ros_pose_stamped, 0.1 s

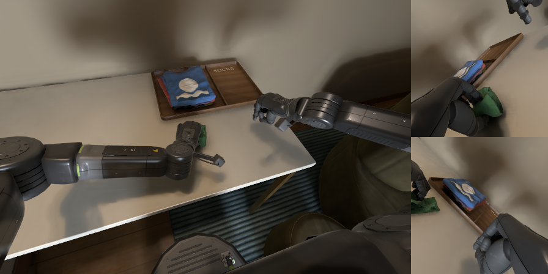R 458 -308 878, 26 7 -96, 93 25 27, 0, tips 21 44 81, 18 48 125, 6 44 74, -10 40 66, -22 39 60. L 478 -91 804, 37 -17 -91, -83 39 -41, 19, tips 15 -30 124, 21 -64 126, 4 -65 125, -13 -60 121, -28 -62 109. Base. Head -17 49. Camera 109 14 1325, 56 -22 -80, -30 -95 5
right_pose: {position: {x: 0.4579, y: -0.3077, z: 0.8784}, orientation: {x: 0.603, y: 0.786, z: 0.109, w: 0.084}}
right_gripper: {position: 0.0000}
right_thumb: {thumb_x: 0.0212, thumb_y: 0.0444, thumb_z: 0.0806}
right_index: {index_x: 0.0176, index_y: 0.0480, index_z: 0.1246}
right_middle: {middle_x: 0.0058, middle_y: 0.0435, middle_z: 0.0742}
right_ring: {ring_x: -0.0098, ring_y: 0.0399, ring_z: 0.0664}
right_little: {little_x: -0.0222, little_y: 0.0386, little_z: 0.0599}
left_pose: {position: {x: 0.4781, y: -0.0911, z: 0.8042}, orientation: {x: -0.525, y: 0.825, z: -0.175, w: 0.114}}
left_gripper: {position: 0.0191}
left_thumb: {thumb_x: 0.0154, thumb_y: -0.0303, thumb_z: 0.1241}
left_index: {index_x: 0.0211, index_y: -0.0635, index_z: 0.1257}
left_middle: {middle_x: 0.0040, middle_y: -0.0653, middle_z: 0.1251}
left_ring: {ring_x: -0.0130, ring_y: -0.0596, ring_z: 0.1213}
left_little: {little_x: -0.0280, little_y: -0.0616, little_z: 0.1093}
base: {forward: 0.0000, left: 0.0000, turn_left: 0.000}
head: {pan: -0.301, tilt: 0.851}

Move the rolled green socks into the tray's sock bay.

right_pose: {position: {x: 0.4580, y: -0.3084, z: 0.8780}, orientation: {x: 0.604, y: 0.785, z: 0.109, w: 0.084}}
right_thumb: {thumb_x: 0.0214, thumb_y: 0.0451, thumb_z: 0.0814}
right_index: {index_x: 0.0172, index_y: 0.0485, index_z: 0.1244}
right_ring: {ring_x: -0.0098, ring_y: 0.0399, ring_z: 0.0663}
right_little: {little_x: -0.0226, little_y: 0.0391, little_z: 0.0599}
left_pose: {position: {x: 0.4789, y: -0.0919, z: 0.8044}, orientation: {x: -0.525, y: 0.826, z: -0.173, w: 0.112}}
left_gripper: {position: 0.0117}
left_thumb: {thumb_x: 0.0154, thumb_y: -0.0368, thumb_z: 0.1221}
left_index: {index_x: 0.0211, index_y: -0.0595, index_z: 0.1242}
left_middle: {middle_x: 0.0040, middle_y: -0.0629, middle_z: 0.1246}
left_ring: {ring_x: -0.0129, ring_y: -0.0587, ring_z: 0.1212}
left_little: {little_x: -0.0280, little_y: -0.0607, little_z: 0.1094}
base: {forward: 0.0002, left: 0.0000, turn_left: 0.000}
